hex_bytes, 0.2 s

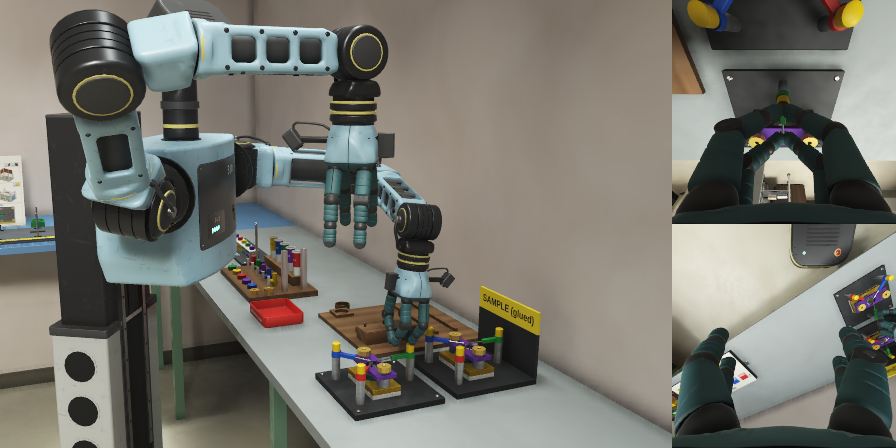R 22 185 892, 0 100 0, 16 0 99, 112, tips 19 -66 131, 19 66 131, -19 66 131, -19 -66 131. L 127 467 1231, -11 99 -5, 38 0 -92, 0, tips 18 5 130, 19 -8 130, -19 -6 131, -19 6 131. Base. Camera 566, 0 20 98, 100 -1 0

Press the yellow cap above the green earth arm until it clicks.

7F08048058008008000008008008008008008008008008008008008007FD802795800800800A9280091E80C8006E78118006CE813800932812800800800
